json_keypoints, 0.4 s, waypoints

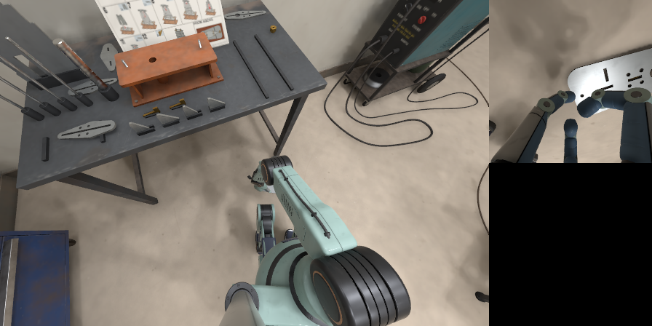R 354 99 77, 1 -19 -98, 48 -86 18, 10, tips 0 0 146, 17 9 108, -16 10 108. Base. Camera 78 213 1241, 37 2 -93, 5 -100 0
{"arm": {"points": [352.3, 122.3, 194.3, 346.8, 111.8, 74.0, 360.9, 86.3, 79.2], "thumb": [0.0, 0.3, 146.4], "index": [16.7, 9.4, 108.0], "middle": [-16.3, 9.7, 108.2]}, "base": [0.0, 0.0, 0.000]}

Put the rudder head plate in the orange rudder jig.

{"arm": {"points": [352.2, 122.2, 194.2, 346.7, 111.9, 73.9, 361.0, 86.1, 79.2], "thumb": [0.0, 0.0, 146.1], "index": [16.9, 9.5, 108.0], "middle": [-16.3, 9.8, 108.1]}, "base": [16.2, 51.1, -0.108]}
